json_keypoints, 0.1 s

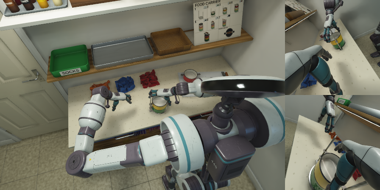R 519 83 920, 10 12 -99, 61 77 16, 119, tips 20 -28 144, 30 144 145, 6 146 145. L 542 387 951, 0 1 -100, -25 97 1, 119, tips 21 14 152, 30 -130 154, 6 -130 154. Base. Camera -160 389 2036, 56 -14 -81, -27 -96 -2
{"right": {"points": [507.5, 67.9, 1038.2, 476.4, 28.9, 908.8, 561.7, 136.5, 930.5], "thumb": [19.7, -28.3, 144.0], "index": [29.9, 144.2, 145.0], "middle": [6.0, 145.8, 144.7]}, "left": {"points": [542.3, 386.5, 1070.7, 524.5, 454.7, 951.3, 559.5, 320.2, 950.2], "thumb": [21.4, 13.5, 151.9], "index": [29.9, -129.6, 153.6], "middle": [5.8, -130.1, 154.5]}, "base": [0.0, 0.0, 0.000]}

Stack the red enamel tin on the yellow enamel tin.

{"right": {"thumb": [21.8, -27.5, 144.1], "index": [29.9, 143.0, 145.2], "middle": [6.0, 143.8, 146.3]}, "left": {"points": [542.3, 386.5, 1070.8, 524.6, 454.7, 951.4, 559.5, 320.2, 950.2], "index": [29.9, -129.5, 153.6]}}
